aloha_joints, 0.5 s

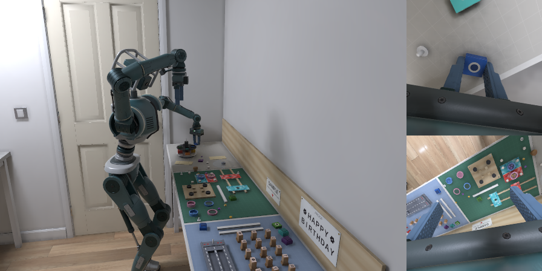R joints -9 140 45 95 -36 106 -142, 332 -252 1313, 0 0 -100, 0 100 0, 110. L joints 50 87 -80 71 98 -61 40, 324 643 816, 0 1 -100, -85 53 1, 31. Torso joints 408. Base. Camera 561 -1696 1551, -8 96 -27, 100 8 0
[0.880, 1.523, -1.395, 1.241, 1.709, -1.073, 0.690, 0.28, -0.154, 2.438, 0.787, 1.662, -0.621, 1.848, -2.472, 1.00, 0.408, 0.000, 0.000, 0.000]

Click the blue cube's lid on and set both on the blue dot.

[0.946, 1.598, -1.305, 1.457, 1.620, -1.215, 0.829, 0.00, -0.155, 2.438, 0.787, 1.661, -0.622, 1.848, -2.473, 1.00, 0.408, 0.000, 0.000, 0.000]
